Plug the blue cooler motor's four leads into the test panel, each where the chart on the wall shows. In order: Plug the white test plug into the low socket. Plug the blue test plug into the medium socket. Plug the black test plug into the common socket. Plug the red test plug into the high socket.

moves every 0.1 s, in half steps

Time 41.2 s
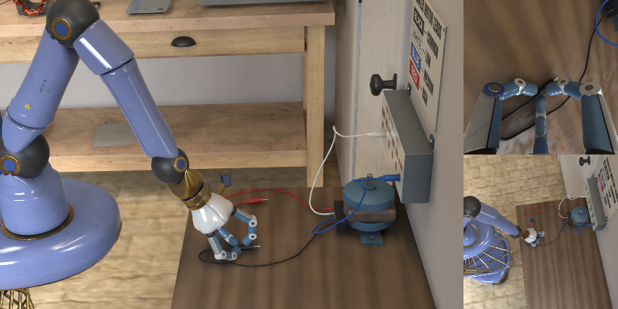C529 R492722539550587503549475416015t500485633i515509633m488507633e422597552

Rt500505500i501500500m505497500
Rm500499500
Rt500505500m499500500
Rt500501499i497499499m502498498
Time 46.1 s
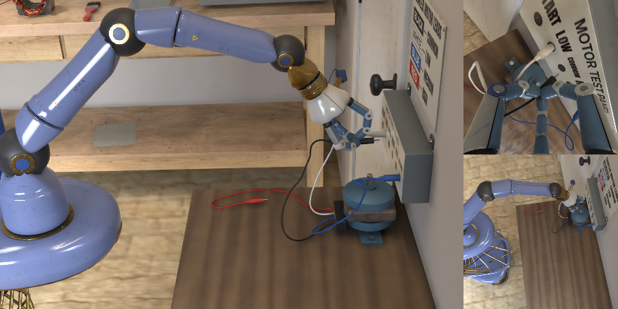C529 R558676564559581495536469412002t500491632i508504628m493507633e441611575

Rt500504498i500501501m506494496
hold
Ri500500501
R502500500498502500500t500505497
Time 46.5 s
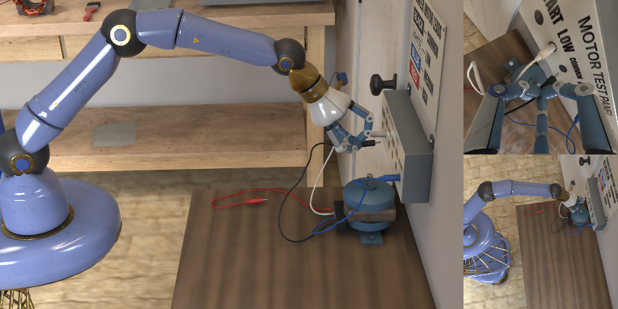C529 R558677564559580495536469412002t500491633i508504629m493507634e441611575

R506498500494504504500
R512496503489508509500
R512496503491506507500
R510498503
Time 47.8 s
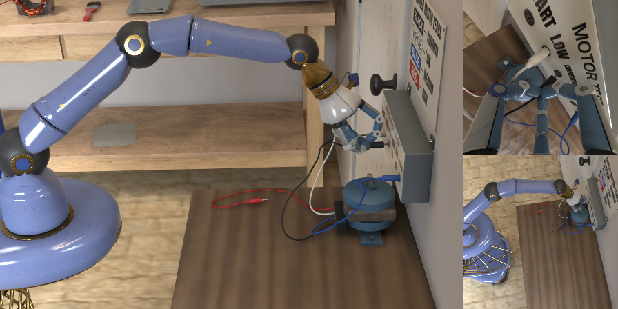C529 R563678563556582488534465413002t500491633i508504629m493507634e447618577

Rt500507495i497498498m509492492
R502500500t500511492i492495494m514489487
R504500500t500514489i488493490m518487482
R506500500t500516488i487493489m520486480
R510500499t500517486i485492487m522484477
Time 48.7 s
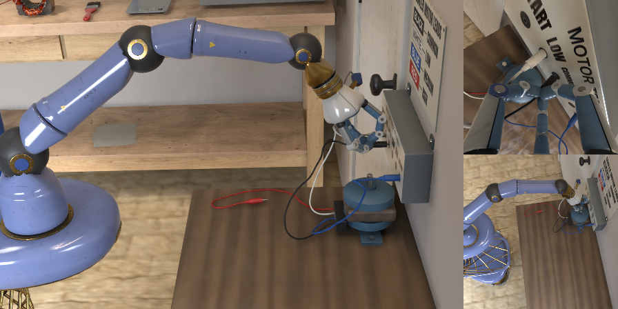C529 R564678563555583488534465413000t500492633i506503628m493507634e449621577

R518502499
R518502499
R514500499
hold
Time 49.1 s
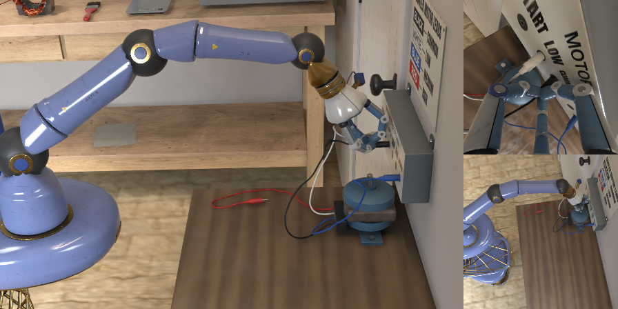C529 R566678563555583488534465412000t500492633i506503628m493507634e450623576

R516502497
hold
hold
R510502499t500518485i485491486m523483475
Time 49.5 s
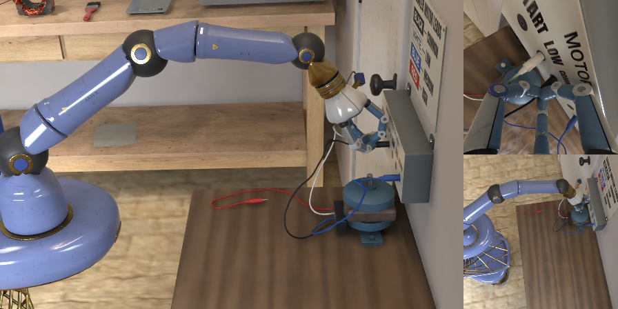C529 R566678563555583488534465412000t500492633i505503628m493507634e450623576

R506502498t500509491i492496493m514489485
R502500498t500495497i505503501m498498495
R498500500t500487501i513508504m488504499
R490496501t500486502i513509505m486505500
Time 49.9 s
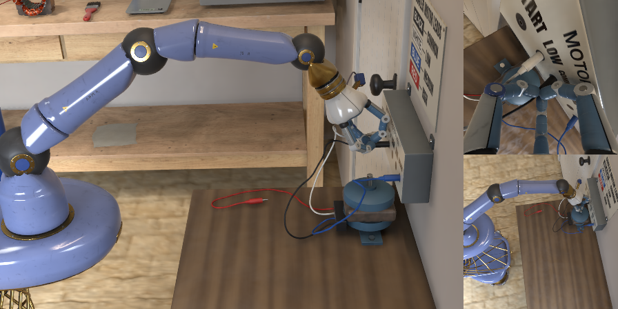C529 R566678563556582488533465412006t500487631i509504628m491506631e449622577

R484490501t500488502i513508505m488506502
R480486500t500493500i507504502m495503501
R474478502i502501500m499501500
R464474503t500501500i499500500
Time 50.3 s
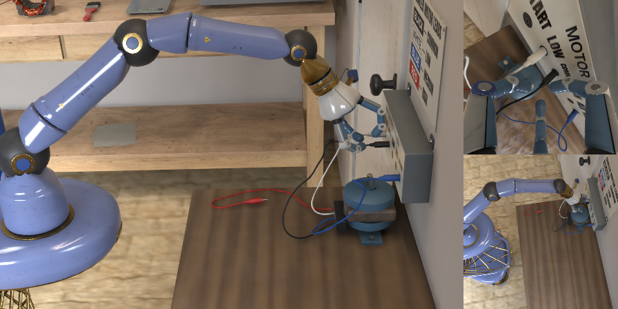C529 R561675564556582489534465413032t500475633i520512633m480512633e445616577

R452474502i499499500
R435478505500498502500t500503500
R419484508502496504500
R409502513504494504500
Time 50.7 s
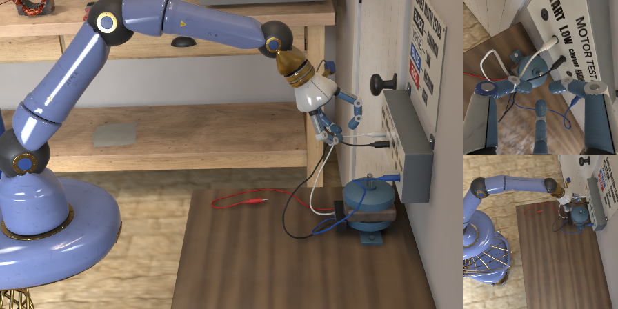C529 R548670565556582490535466413029t500478633i519511633m480511633e433604578

R404522518504492504500
R410542523504492504500
R416558523504492506500
R422568522504492506500
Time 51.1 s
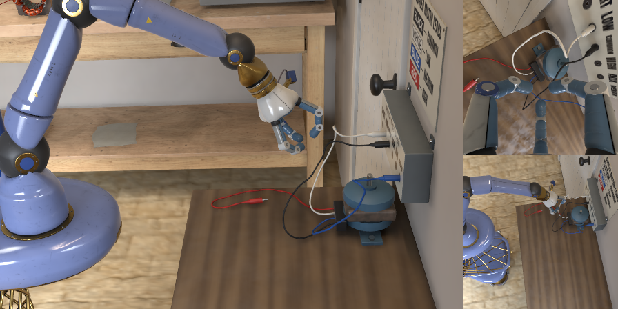C529 R531676569555583495540468414029t500478633i519511633m480511633e418595577

R424572520504492504500
R426574516504490504500
R431576512504490506500
R435576511504492506500
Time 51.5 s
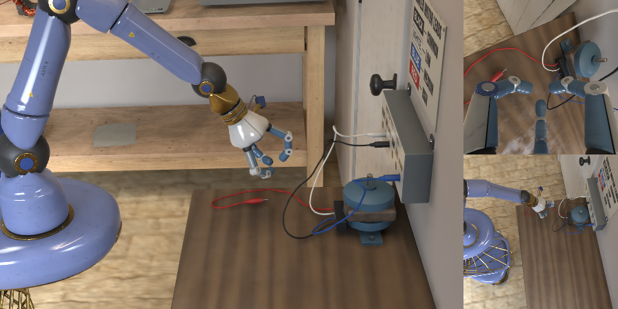C529 R514692573553585500547471416029t500478633i519511633m480511633e414592574

R439574509504492504500
R446566504
R456554502502496502500
R466542503
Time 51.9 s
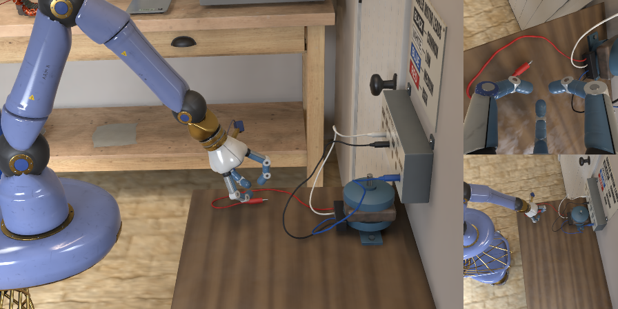C529 R500709574551586505551474418029t500478633i519511633m480511633e415592569

R476530500
R488516499
R496504500
hold
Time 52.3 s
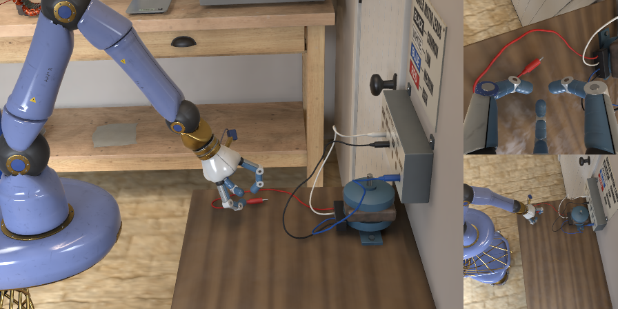C529 R497713574550586505552474418029t500478633i519511633m480511633e417593566

hold
R505508516
R507518533500498502500
R509528539
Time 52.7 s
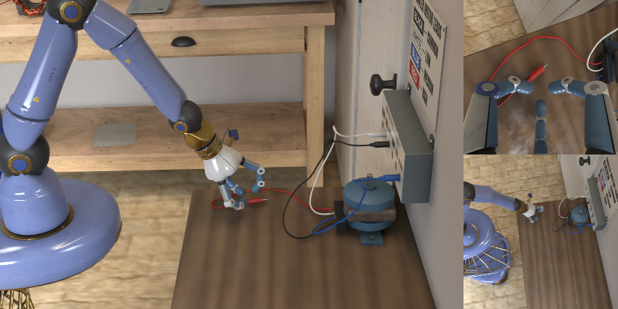C529 R498715579550587505553475419029t500478633i519511633m480511633e419594569

R507536535500498500500
R504534520500498500500
R501526508
R500514502
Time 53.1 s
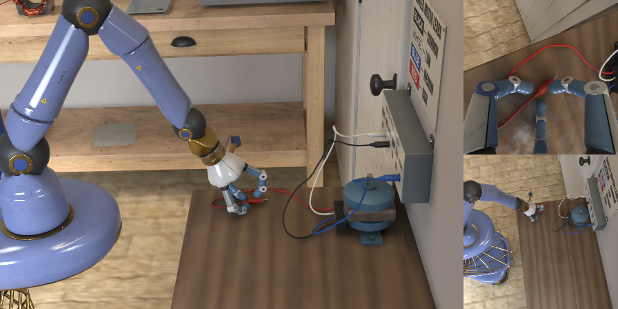C529 R499721583550587506554475419028t500478632i519511633m481512632e425598571

hold
Rm500499501
hold
Rt500501501i498499500m501498501
Rt500504501i496498500m503497501
Ri496498500
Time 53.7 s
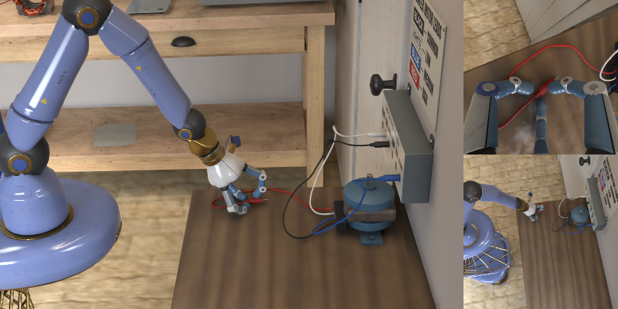C529 R499722583549587506554475419024t500480632i518510633m483511632e425598571

R500506498t500504500i496498500m503497500
Rt500503500i496498500m503497500
Rt500503500i496498500m503497500
Rt500504500i496497500m504497500
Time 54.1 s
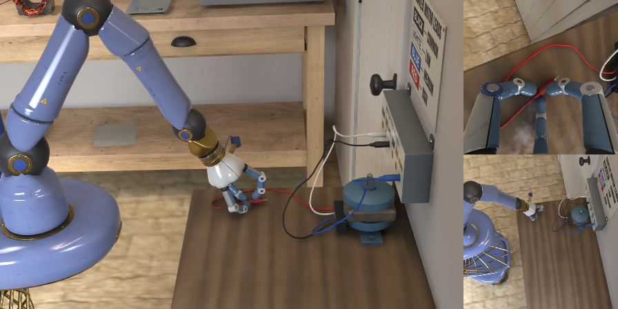C529 R499722583550587506554475419016t500485632i515509632m487508632e425598571

Rt500504500i496497500m504498500
Rt500504500i500499500m504498500
Rt500504500m504498500
Rt500499500i499499500m500499500
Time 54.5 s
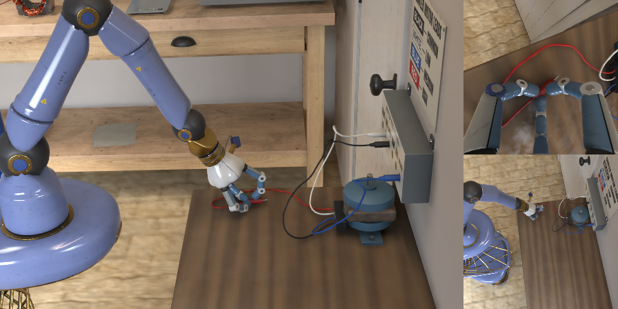C529 R499722583550587506553475419011t500488632i515509633m490506633e425598571

Rt500501499i495497498m503498498
Rt500502498i493496497m504497496
Ri494497497
Ri495497498
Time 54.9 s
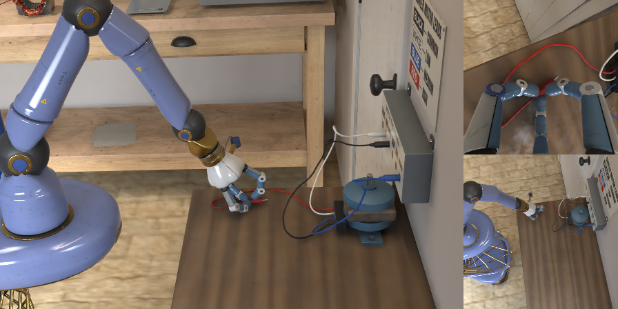C529 R499722583550587506553475419010t500488632i514508631m490506633e425598571

R500506500
Ri498499500
Ri498499501
R500504500
R500500500t500503498i499500502m504496496
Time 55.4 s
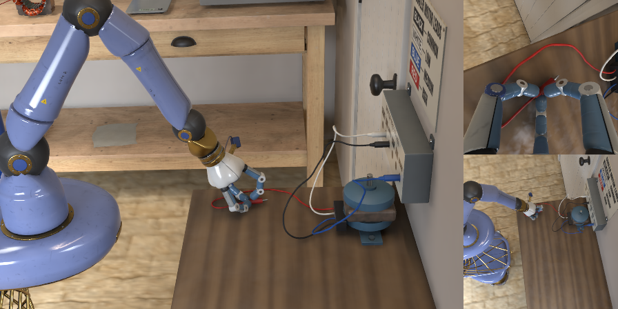C529 R499722583550587506554475419009t500488632i512507630m491506632e425598571

R500496500t500504497i498499501m505495495
R500488500i497499501m506495495
R500480500
R500470500i499500500m505496496
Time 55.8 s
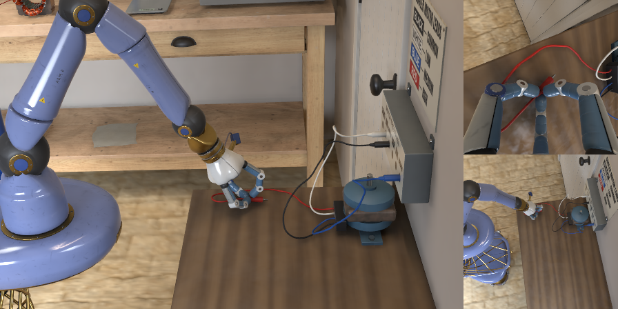C529 R499719583549587506554475420007t500489632i511507632m491506632e423597572

R500462500t500503498
R498462500i497498498m505497498
R500466500m505497497
R500478500
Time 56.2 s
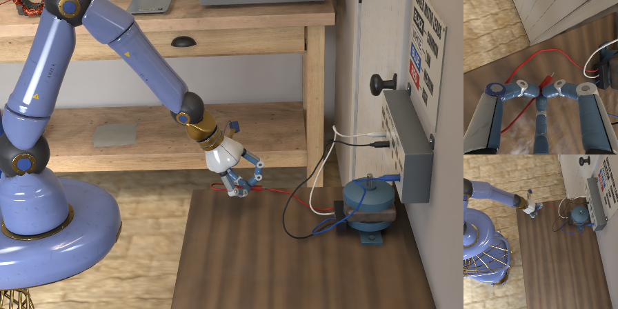C529 R499711583550587506554475419006t500489632i510506631m492506632e417594574

hold
R500500500
hold
R502496500
R508476497
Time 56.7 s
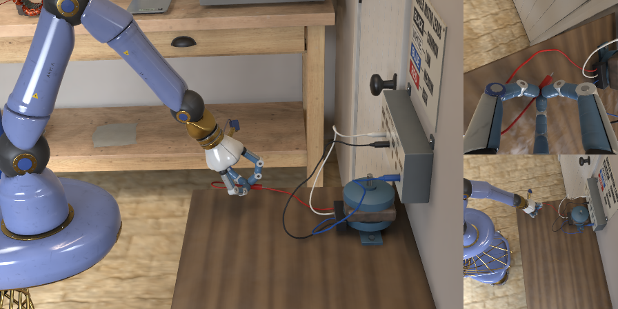C529 R499711583549587506554475419005t500489632i509505630m492506632e416593574

R517452491500502498500
R521432486500504494500
R527418484499506492500
R534410481497510490500
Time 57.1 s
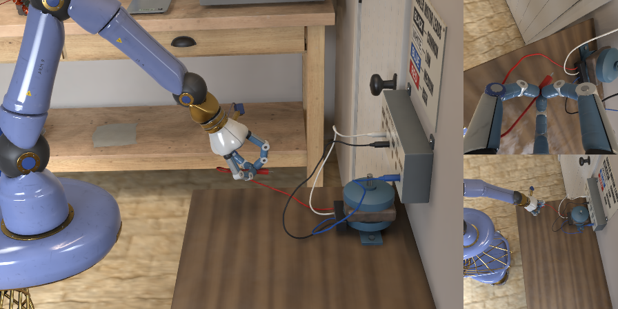C529 R504697580553585504551473418005t500489632i509505630m492506632e408590575

R542406477497510488500t500504498m505495496
R548406474497510488500t500505497i498499498m506495495
R553410470497510488500t500504498i498499499m505495496
R559418467497510486500t500505497m506495495
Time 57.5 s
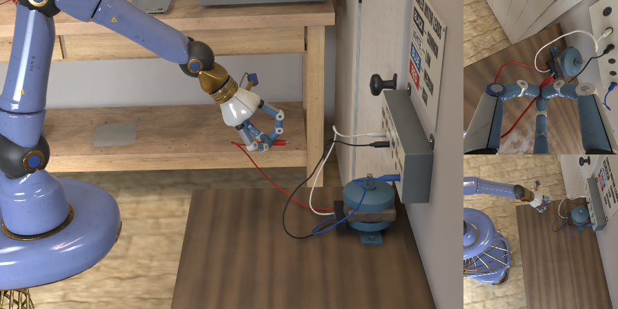C529 R514677575560580499542467415004t500490632i508505629m492506632e404589576

R567426461497510486500t500505497i497499499m506495495
R578442456495510488500i498499499
R586460453495510488500
R590484451497510486500
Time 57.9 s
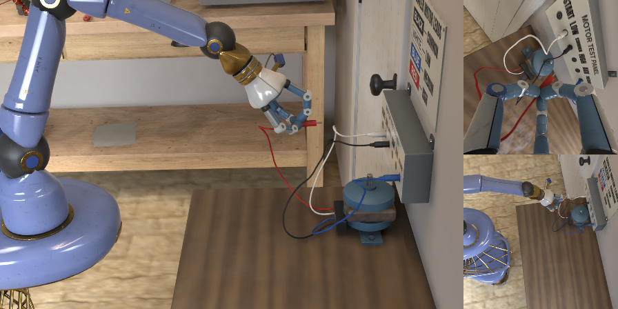C529 R530664565566574492533462414002t500490632i507504629m493507632e411592578

R592502449497510486500
R592520451497508488500
R588534457
R571544470
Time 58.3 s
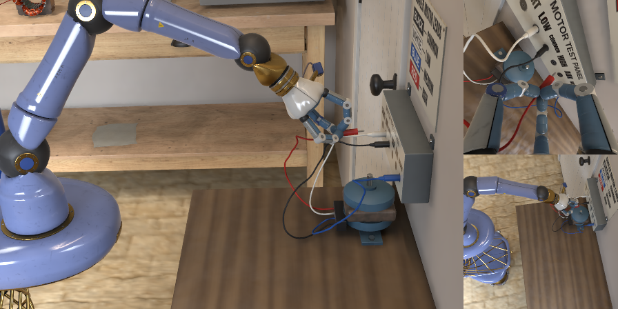C529 R550667555571570487525458413002t500490632i507504629m493507632e428601578

R552550480
R533546491
R520538498
R510522501t500504498i499500500m505494496
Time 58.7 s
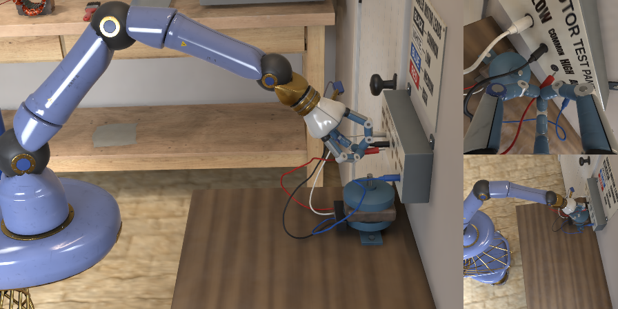C529 R559676552571569487525458413002t500490632i507504629m493507632e437608576

Ri500500501m504495497
R498500500500500498500
Rt500504498m505495496
hold
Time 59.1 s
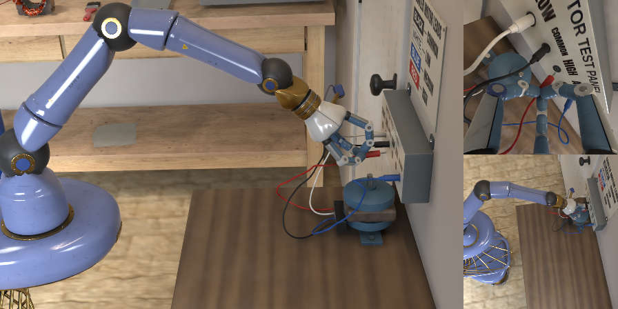C529 R559677553572569487524458413002t500490632i507504629m493507633e438608575

R500500500500500502500
R504498502497502510500
R508496503495504516500
R508496503495504512500
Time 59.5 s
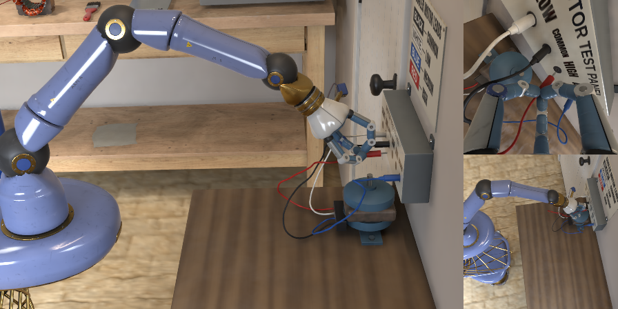C529 R559677553568572486526458413002t500490632i507504629m493507633e440611578

R506498500498502506500
R506500498
R508504497
R508504495
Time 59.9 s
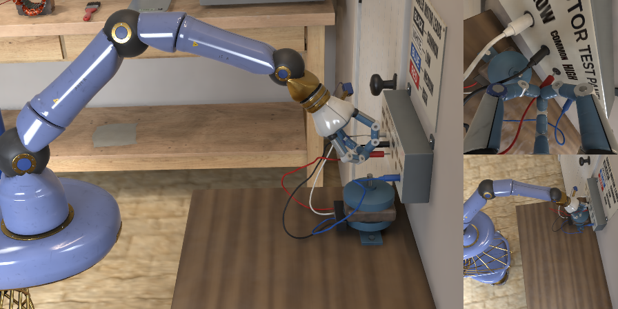C529 R561677553565574483526458413002t500490632i507504629m493507633e442613578

R508502495
hold
R502500500
hold
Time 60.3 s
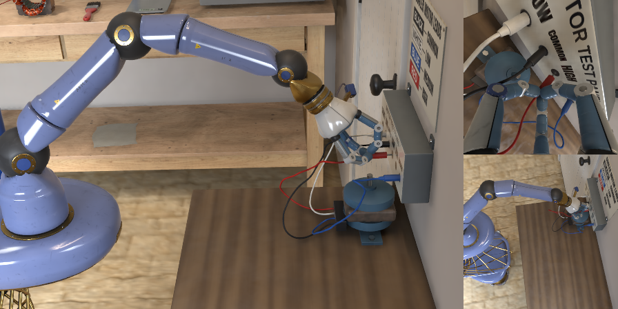C529 R562677552565574484526458413002t500490632i507504629m493507633e443614578

hold
hold
Rt500506496i496498498m508493493
R502500500t500511493i491495494m514490488
R504500500t500513490i488493490m517488484
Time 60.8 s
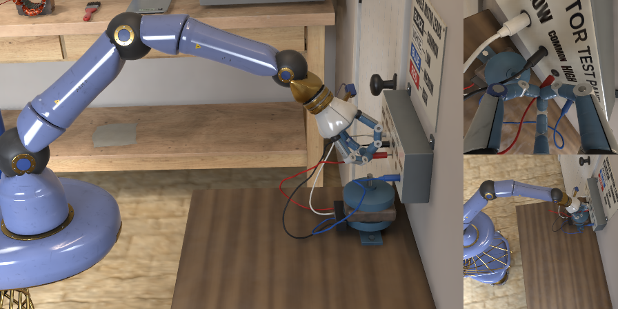C529 R562677552565574484526458413001t500491632i506503629m493507633e443614578

R508500499t500514490
R510500499t500515488i487492488m520486480
R512500499t500517487i485492487m522485478
R512500499t500518485i483490484m523484475
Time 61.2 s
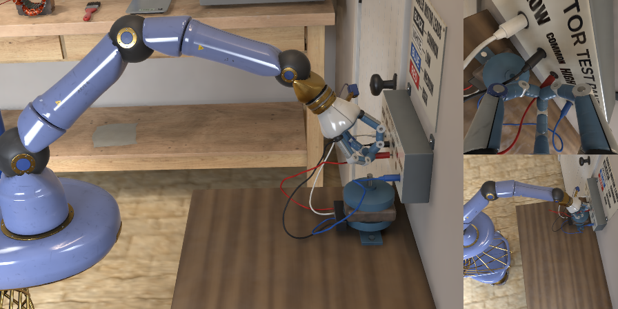C529 R564678552565574484526458413001t500491632i505503628m493507633e444615578

R512500499
R516502499t500519485
R518500497
R518500497
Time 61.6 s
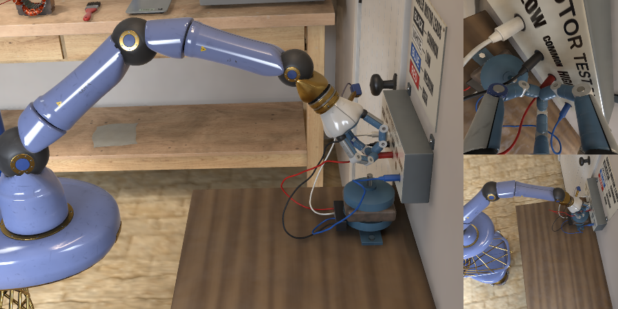C529 R565678552565575484527458413001t500491632i505503628m493507633e445617577

R514502499
R516502499
hold
hold
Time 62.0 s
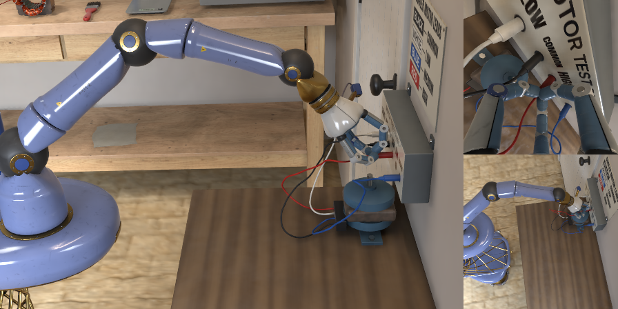C529 R565678552565575484527458413001t500491632i505503628m493507633e446617577

R514502497
Rt500518485i484491485
R510502497t500509491i492496492m514489484
R506502498t500494498i507504501m497499495
R502500498t500484502i517510505m486506500
R494498500t500482504i517511506m483508501
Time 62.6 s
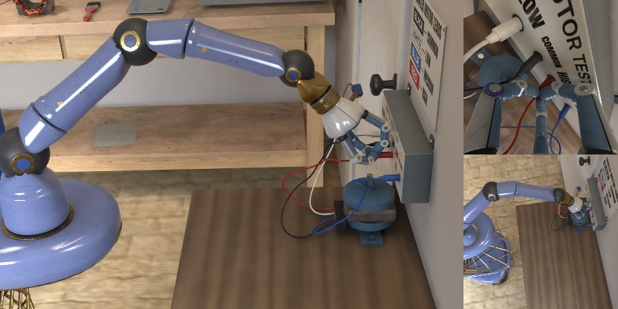C529 R566678552565574484526458413003t500488630i507503627m492506630e446617577

R486496501t500483503i516510506
R484492503t500489500i507504502m493503501
R480484500m498501500
R474476500t500497499
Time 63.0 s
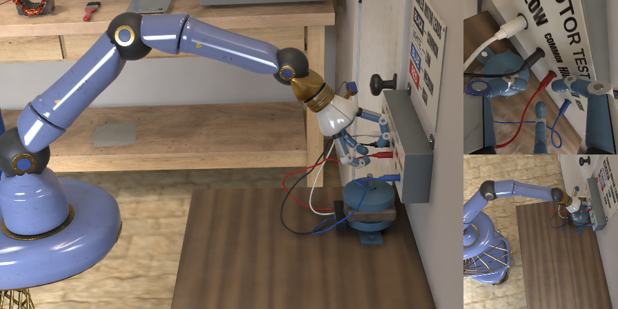C529 R562676552565574484526458413041t500468633i523513633m476513633e442613578

R468470501t500501499m501500500
R462464503t500505500
R450456500t500506500e453460512
R438452501
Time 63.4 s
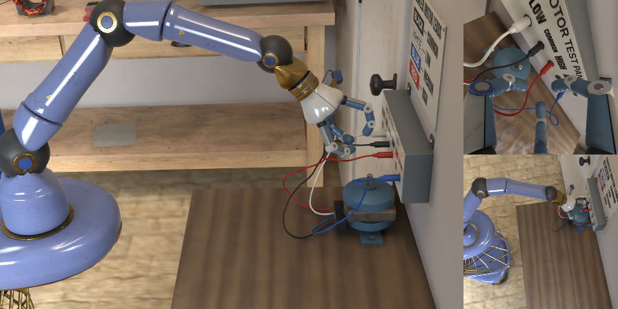C529 R554668552566574484526457413038t500472633i523513633m477513633e434606579

R425450504
R417452503
R420460502
R430470502
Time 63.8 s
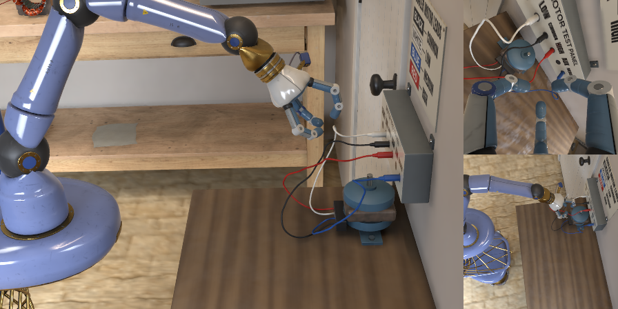C529 R537658553566573484526457413037t500474633i523513633m477513633e417595579

R444478501
R458484501
R478492500
hold
